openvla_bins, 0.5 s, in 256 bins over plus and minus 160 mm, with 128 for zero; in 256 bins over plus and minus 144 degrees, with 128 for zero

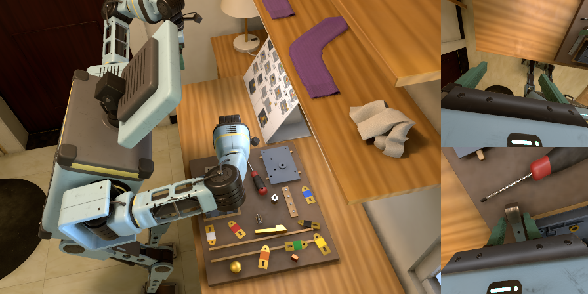R 46 60 1366, 7 64 77, 10 76 -64, 38. L -148 -338 1352, 7 63 78, 13 77 -63, 110. Base. Camera 1152, -7 -63 -78

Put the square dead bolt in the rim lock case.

128 131 132 128 128 128 88 128 128 128 128 128 128 255 128 128 128
